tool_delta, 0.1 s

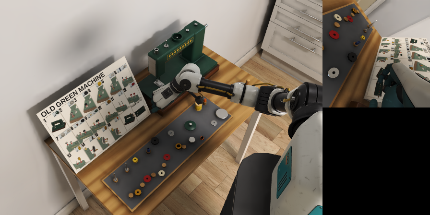R -1 1123 852, -20 94 27, -80 0 -60, 24, tips 16 20 107, 16 74 108, 6 44 74, -10 41 65, -22 40 59. Base. Camera 1222, 0 80 61, 100 0 0

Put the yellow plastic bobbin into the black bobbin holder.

R526553500493500481500t500500500i500500500m500500500r500499501l501500500 B500500500
